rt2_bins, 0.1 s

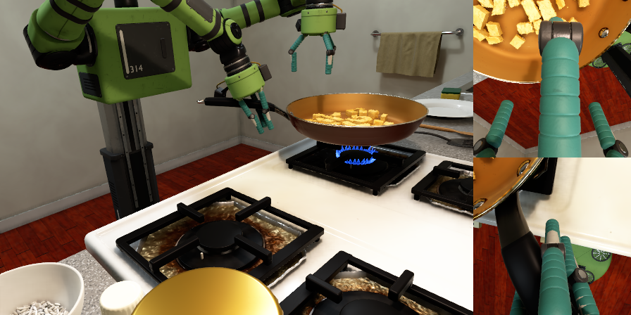R 426 122 109, 28 24 -93, 65 -76 0, 16. L 469 275 222, 0 0 -100, 0 -100 0, 102. Camera 974 -479 350, -69 63 -37, 69 72 -6

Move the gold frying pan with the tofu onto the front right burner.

0 128 128 128 128 127 128 255 128 128 128 128 128 128 0
